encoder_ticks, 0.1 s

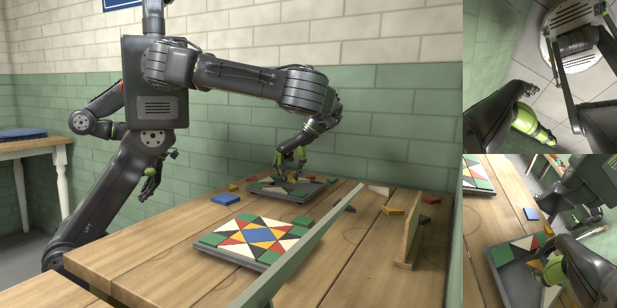R joints 77 38 -92 89 114 -95 -113, 386 -169 872, 0 0 -100, -96 28 0, 17, tips 15 30 124, 24 61 126, 6 62 125, -10 42 56, -22 42 51. L joints -60 3 -2 141 0 -108 26, -63 193 755, -86 -22 -46, -38 -32 87, 96, tips 15 12 123, 21 -106 124, 4 -106 125, -13 -107 122, -28 -104 102. Torso joints 421. Base. Camera -24 -1025 1135, 25 94 -21, 97 -26 0
2929,2478,1002,3057,3347,972,759,17,15,30,124,24,61,126,6,62,125,-10,42,56,-22,42,51,1362,2080,2023,3655,2048,819,2344,96,15,12,123,21,-106,124,4,-106,125,-13,-107,122,-28,-104,102,421,0,0,2048

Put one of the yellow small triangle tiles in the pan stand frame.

2924,2467,988,3133,3328,961,744,2,15,40,121,23,55,123,6,57,123,-11,42,56,-21,42,52,1362,2080,2023,3655,2048,820,2344,96,15,12,123,21,-106,124,4,-106,125,-13,-107,122,-28,-104,102,421,0,0,2048
